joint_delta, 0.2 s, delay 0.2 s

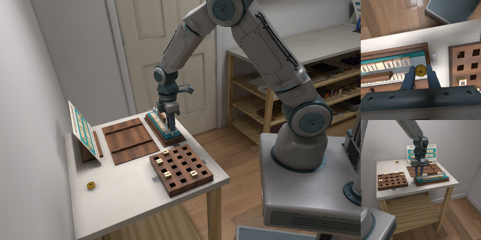R joints -6 30 -26 112 20 42 -65, 512 -119 72, 1 0 -100, -54 84 0, 24. Torso joints 520. Base. Camera 243 714 615, 23 -83 -51, -97 -22 -8

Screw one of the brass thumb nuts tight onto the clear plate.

R403533373499598529921476 T499 B500500500
